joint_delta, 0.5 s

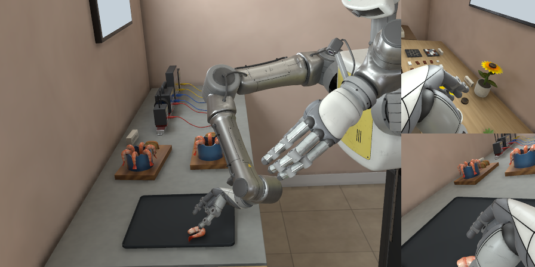R joints 95 9 -112 93 -122 101 36, 577 -15 61, 77 6 -63, 6 -100 -2, 38, tips 12 13 134, 16 88 136, 7 47 80, -11 43 71. L joints 89 128 -64 133 -99 60 -64, 461 416 446, 65 -39 -65, -49 -87 3, 104, tips 9 10 133, 25 -112 135, 6 -113 135, -11 -113 131. Torso joints 710. Camera 675 1113 756, -10 -93 -36, -99 13 -7

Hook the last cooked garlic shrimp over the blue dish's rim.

R488492494487492496502501t500500500i500499500m500500500r500500499 L500500499500500498500500
